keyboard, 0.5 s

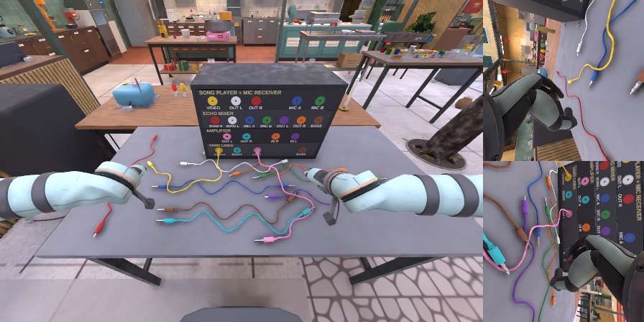R 244 420 316, 41 85 33, -55 -6 83, 13, tips 15 21 90, 14 58 91, 5 37 62. L -334 410 303, -53 84 6, -3 5 -100, 14, tips 14 -21 90, 14 -58 91, 5 -36 63. Base. Head 0 35. Camera 527, 0 71 71, 100 0 0

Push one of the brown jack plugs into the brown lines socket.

R> a56 f58 w8 q6 L> x1
